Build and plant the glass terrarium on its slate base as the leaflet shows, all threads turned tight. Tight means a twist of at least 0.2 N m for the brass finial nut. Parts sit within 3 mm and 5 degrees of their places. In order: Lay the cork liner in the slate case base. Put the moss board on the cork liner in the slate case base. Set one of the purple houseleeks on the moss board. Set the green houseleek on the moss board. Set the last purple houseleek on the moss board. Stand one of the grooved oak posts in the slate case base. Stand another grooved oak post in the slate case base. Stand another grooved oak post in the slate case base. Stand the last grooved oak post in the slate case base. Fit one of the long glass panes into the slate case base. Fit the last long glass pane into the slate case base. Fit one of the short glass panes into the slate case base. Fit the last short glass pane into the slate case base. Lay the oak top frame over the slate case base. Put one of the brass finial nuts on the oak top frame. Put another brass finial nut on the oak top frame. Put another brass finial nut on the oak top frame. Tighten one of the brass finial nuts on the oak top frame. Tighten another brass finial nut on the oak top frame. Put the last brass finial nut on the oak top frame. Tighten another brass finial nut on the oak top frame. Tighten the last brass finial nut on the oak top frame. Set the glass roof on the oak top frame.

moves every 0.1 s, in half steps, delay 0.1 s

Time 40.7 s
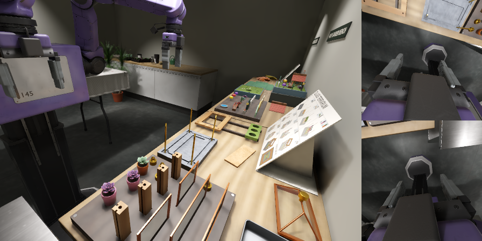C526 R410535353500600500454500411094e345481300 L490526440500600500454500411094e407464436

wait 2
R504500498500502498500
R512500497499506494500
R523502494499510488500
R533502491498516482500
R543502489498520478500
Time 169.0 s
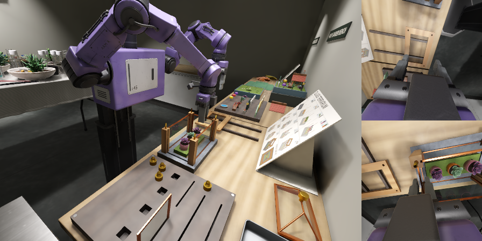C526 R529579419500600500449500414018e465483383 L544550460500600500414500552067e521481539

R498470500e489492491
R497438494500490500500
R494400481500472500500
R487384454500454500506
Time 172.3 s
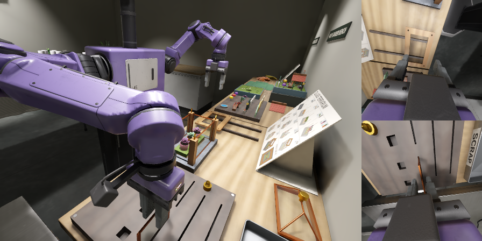C526 R492583305500600500586500448024e413515330 L544550459500600500414500552067e521481539

L515472506e513520511
L549496515e538556520
R500494500 L582540525e556584522
R500468500 L609584534e560592519
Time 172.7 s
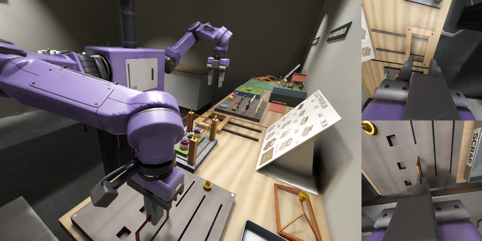C526 R492583305500600500586500448002e413515330 L546547460500600500415500552044e523484540

R502436502500504500500 L619610539
R503404510500524500500 L607628538
R503386525500548498500 L587638533
R506376555500572498500 L560638523
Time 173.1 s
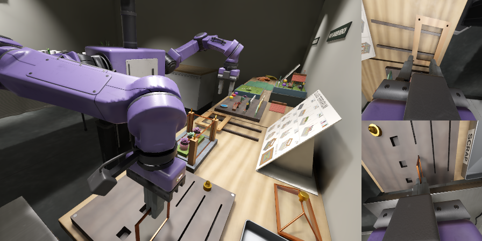C526 R492575306500600500584500446002e412512330 L564562465499600500414499552044e531497542

R511378586500584500500 L539628514
R517396621502586502500e501432526 L521600508
R519418645502584502500e507432529 L510570505
R521438659502582502500e513434532 L502540502
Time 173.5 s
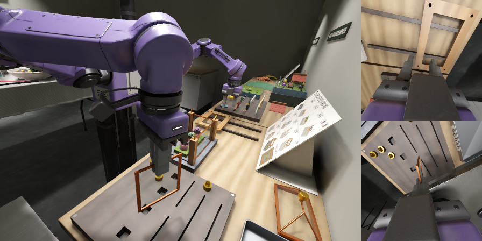C526 R494557316501600499556499417002e411502333 L572582468499600501414499552044e536504540

R520450665502580500500 L500520500
R522454669502578500500
R522456669502576500500
R524458672502578500500e539416567
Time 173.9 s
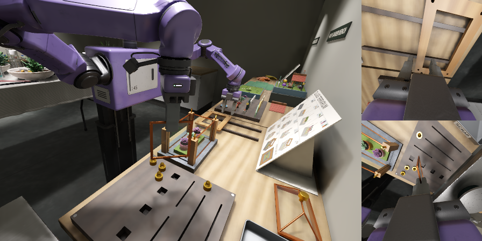C526 R498547341501600499515499401002e414491339 L572587468500600500414500552044e537505540

R522466667502578500500e542420573
R519498645502578500500e543434567
R514530612502576500500e540450557 L498500500
R509548569502558500500e530472535
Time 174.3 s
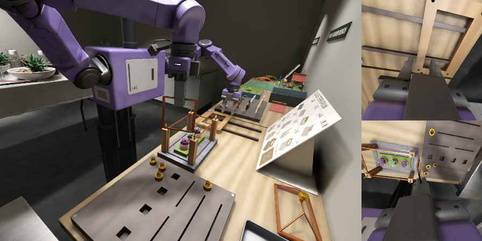C526 R502542367500600499474499404002e420478350 L572587469500600500414500552044e537505540

R504546535502540500500e522490518
R502532514
R500520504
R500510502
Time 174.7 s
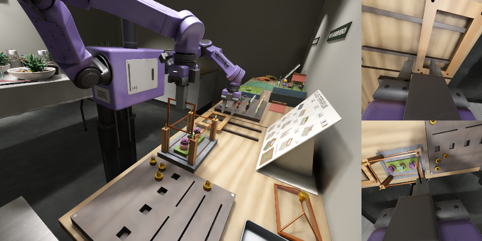C526 R503549376500600500449500414002e424475354 L572587468500600500414500552044e537506540

hold
hold
hold
hold
hold
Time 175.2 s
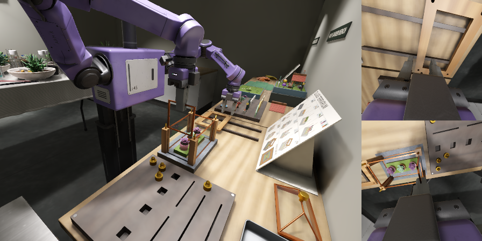C526 R503550376500600500448500414002e424475354 L572587468500600500414500552044e537506540

hold
R500502500
R502504500
R502506500
R500508500
R500510500
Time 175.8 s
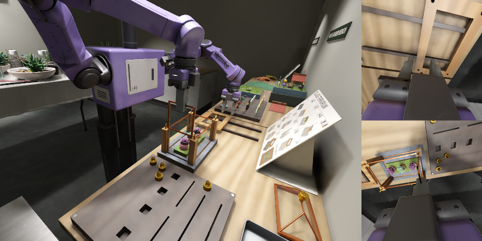C526 R503551376500600500448500414002e424475354 L572587468500600500414500552044e537506540

R498514500
hold
R500506500
hold
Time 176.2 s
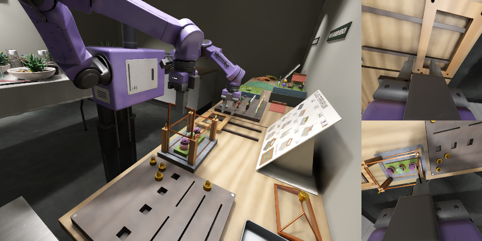C526 R503553376500600500448500414002e425476354 L572587468500600500414500552044e537506540

hold
R500518500
R500538500
R498568500e522518486
R500588500e528524483
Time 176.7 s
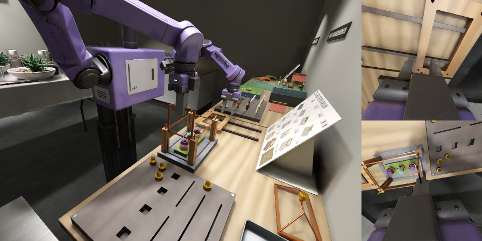C526 R503555376500600500448500414002e426476354 L572587469500600500414500552044e537506540

R500600500e534528482
R500598500e536528484
R500582500
R498564500
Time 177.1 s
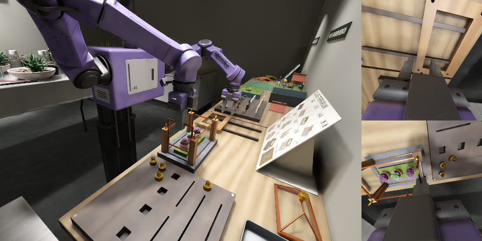C526 R503569376500600500448500414002e431480351 L572587468500600500414500552044e537505540

R498544500
R498530500
hold
hold
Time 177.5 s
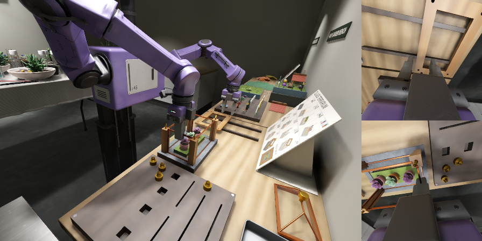C526 R503578376500600500448500414002e434482350 L572587468500600500414500552044e537505540

R500502500
hold
hold
R500500500500500500516 L500516500
R500498500 L500536500
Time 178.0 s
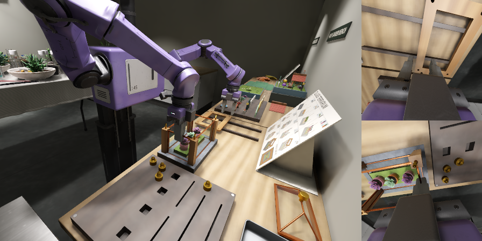C526 R503579376500600500448500414003e435483350 L572587469500600500414500552044e537505540

R500480500 L500558500
R502456498500500500520 L500570500
R507416489e467482505 L500562500
R519392472e465482504 L500546500
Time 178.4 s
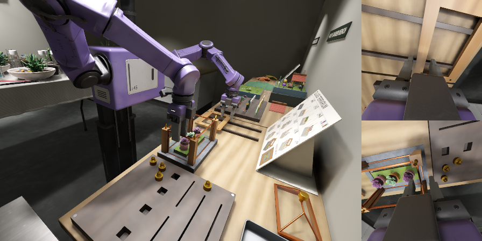C526 R503576376500600500448500414038e434482350 L572596468500600500414499552044e539507538

R541406436e484498496 L500526500
R565444400e515518490 L500514500498500498460
R582490374e546540483 L500506498500500500460
R591524363e562554481 L500504498500500500468
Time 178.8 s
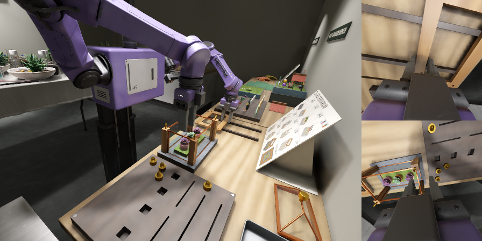C526 R510562366500600500448500414038e431481350 L572600469500600500414500552026e540509536

R587558368e570566481
R577586382e572576482 L500502500
R556606411e562574485 L500486500
R536612442498500498500e548566487 L500464500
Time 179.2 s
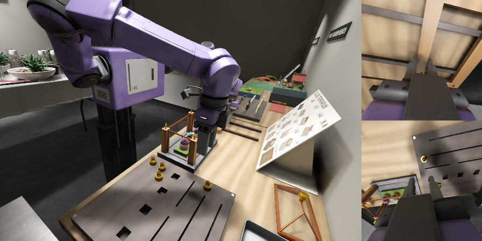C526 R523570346499600501448500414038e441490347 L572600468500600500414500552026e540509537

R519594472e531548491 L500422500
R507568489e517532494 L496384498
R500538498 L490358485
R498520500 L481350468
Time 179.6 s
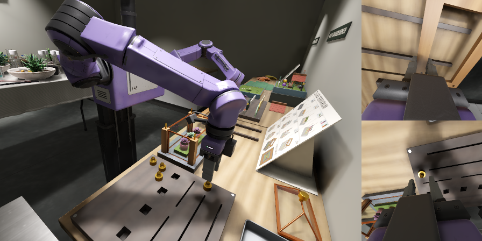C526 R526584340500600501448500414038e448499345 L572589468500600500414500552026e538506539

L467362436e488434466
R500506498 L452384408
L436416383
L428444370
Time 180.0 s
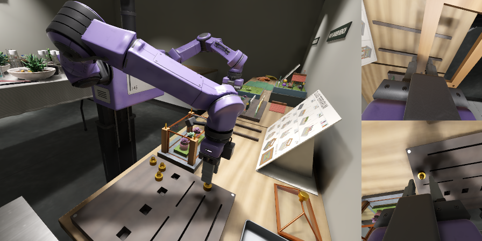C526 R526586340500600500448500414038e448500345 L567568459500600500414500552026e535497536

L422462361e502446386
L423470359e501456381
L421474357e495466377
L421474357e487470374
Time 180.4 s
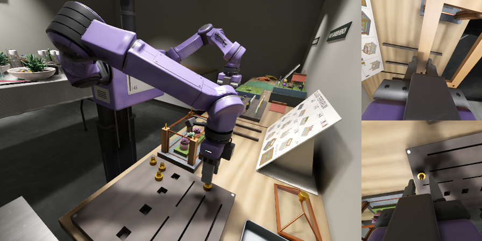C526 R526586340500600500448500414038e448500345 L555561437501600501414500552026e535487518

L421474357e481476373
L421474357e475484373
L421480359
L424490363
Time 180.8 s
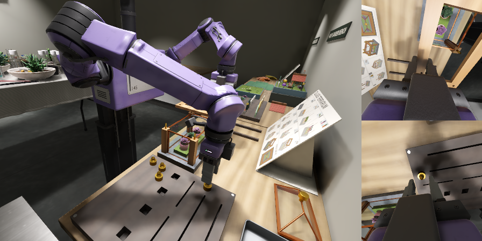C526 R526586340500600500448500414038e448500345 L543557415500600501414500552026e533482498

L438518389
L454544421
L475552455
L490544481
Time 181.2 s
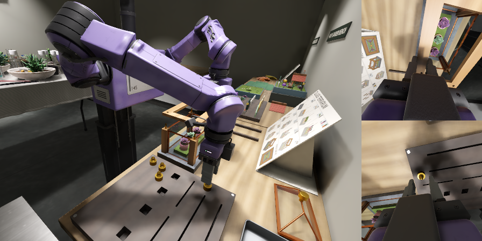C526 R526586340500600500448500414038e448500345 L533560398500600501414500552026e528483480

L499528494
L500516500
hold
L500502500
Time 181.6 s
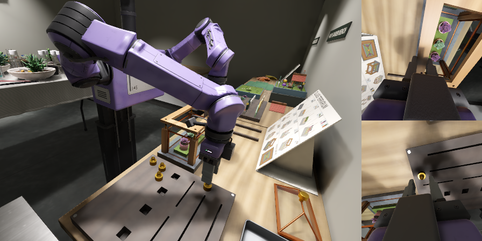C526 R526586340500600500448500414038e448500345 L533565396500600500414500552026e528485476

hold
hold
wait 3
L500502502
L502504502
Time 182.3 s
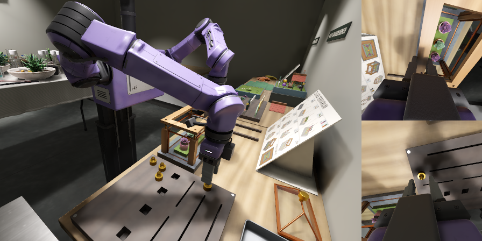C526 R526586340500600500448500414038e448500345 L533565396500600500414500552026e528485476

L502508502
L502514502
L500518502e508510499
L500520500e510512499
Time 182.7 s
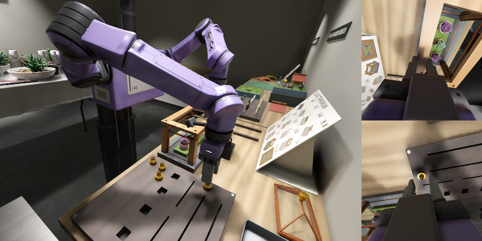C526 R526586340500600500448500414038e448500345 L533567396500600500414500552026e528486476

L500520500
L500518500
hold
hold
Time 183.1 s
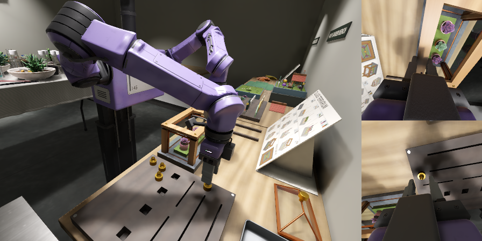C526 R526586340500600500448500414038e448500345 L533570396500600500414500552026e530487476

L498502500
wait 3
L500502502
L500504502
L500508502
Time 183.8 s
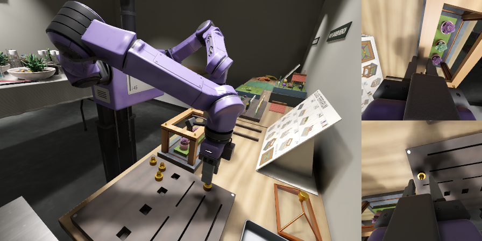C526 R526586340500600500448500414038e448500345 L533571396500600500414500552026e530488475

L500508500
hold
hold
hold
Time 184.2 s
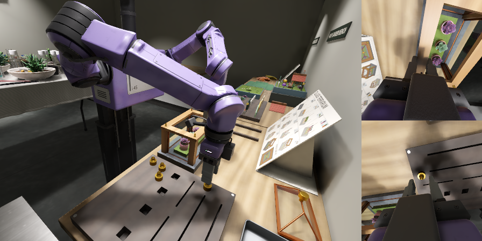C526 R526586340500600500448500414038e448500345 L533572396500600500414500552026e530488475

R500514502 L500502500500500500512
R500530502 L500498500
R500548502 L500484502500492500500
R502556500 L504462504500482500500
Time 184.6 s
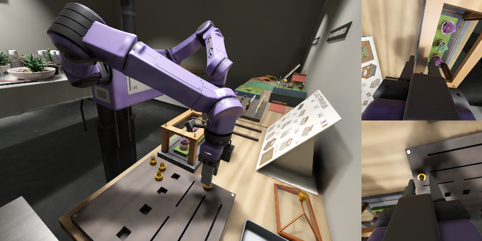C526 R526589340500600500448500414038e449501345 L533572396500600500414500552038e530488475

R500550500 L514432524500456500500
R500536500 L527410547500430500500
R500522502 L546414581500412500500e477438580
R500510502498500500462 L561432609500406500500
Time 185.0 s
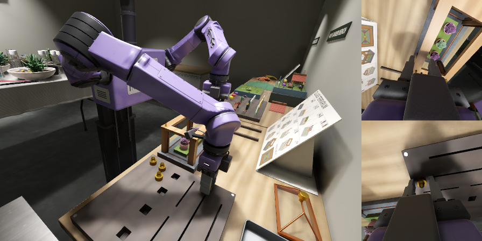C526 R526597340500600500448500414038e451504345 L535562400500600500404500529038e527483479

L573454627500406502500
L580466635500408502500
R500502500500500500500 L582470638500408502500e483470605
R500500500 L582472640502410500500e479476600
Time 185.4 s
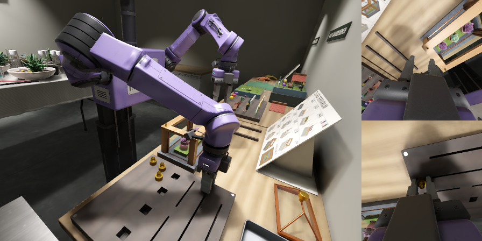C526 R526597341500600500448500414024e451505345 L547554419500600499402500479038e524475494

R500484500 L582474640502410500500
R501462506e488486499 L580476635502412500500
R505424525500498500500 L571482622502420500500
R511396551 L559488603502430500500
